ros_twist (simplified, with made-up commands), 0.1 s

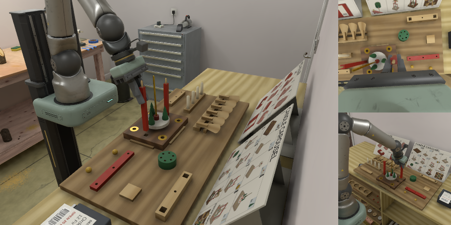R 493 -111 1046, 41 2 -91, -1 -100 -3, 13. Base. Camera 903 -687 1381, -42 77 -48, 88 48 -1

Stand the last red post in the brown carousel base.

twist: {linear: {x: -0.029, y: 0.037, z: -0.088}, angular: {x: 0.00, y: 0.00, z: 0.00}}
gripper: {position: 0.000}
cmd_vel: {linear: {x: 0.000, y: 0.000}, angular: {z: 0.00}}
